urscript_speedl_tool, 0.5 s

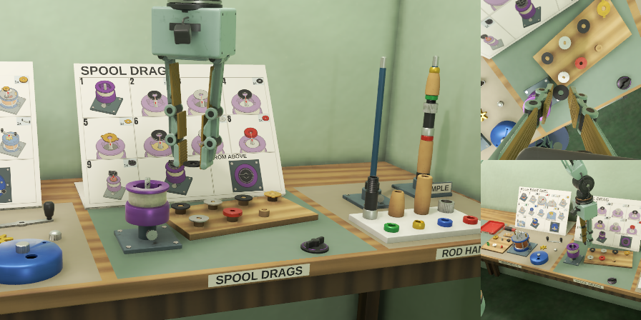R -70 243 1057, 1 100 1, 95 -1 -31, 34. Camera 1170, 1 23 97, 100 -4 0

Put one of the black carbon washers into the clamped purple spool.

speedl(in_tool([-0.112, -0.094, 0.007, 0.00, 0.00, 0.00]), a=5)
rq_move(216)
